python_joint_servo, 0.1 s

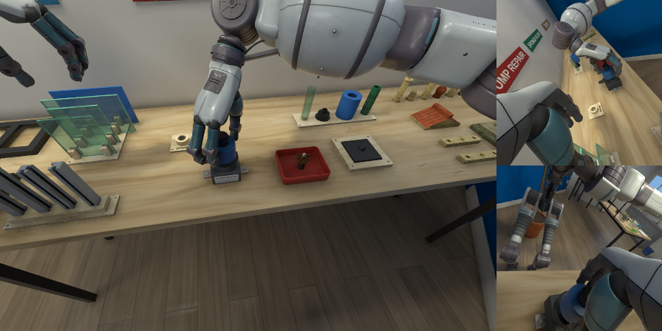R joints 126 23 -88 99 128 -85 -80, 579 85 944, 1 1 -100, -90 43 0, 71, tips 22 12 153, 30 104 154, 5 104 154. L joints 147 81 -93 105 122 -79 -38, 614 417 1086, 0 1 -100, -42 91 1, 64, tips 21 -16 153, 30 -100 155, 5 -100 155. Torso joints 321. Camera 246 5 1267, 65 4 -75, 7 -100 0
right.servo_j([2.204, 0.403, -1.529, 1.720, 2.239, -1.482, -1.391])
right.gripper.move(0.071)
right.move_thumb(0.022, 0.012, 0.153)
right.move_index(0.030, 0.104, 0.154)
right.move_middle(0.005, 0.104, 0.154)
left.servo_j([2.565, 1.415, -1.618, 1.840, 2.124, -1.381, -0.663])
left.gripper.move(0.064)
left.move_thumb(0.021, -0.016, 0.153)
left.move_index(0.030, -0.100, 0.155)
left.move_middle(0.005, -0.100, 0.155)
torso.move(0.321)

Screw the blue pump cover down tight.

right.servo_j([2.229, 0.278, -1.558, 1.628, 2.259, -1.760, -1.776])
right.gripper.move(0.072)
right.move_index(0.030, 0.105, 0.155)
left.servo_j([2.568, 1.416, -1.616, 1.840, 2.126, -1.383, -0.662])
left.move_index(0.030, -0.099, 0.155)
torso.move(0.319)
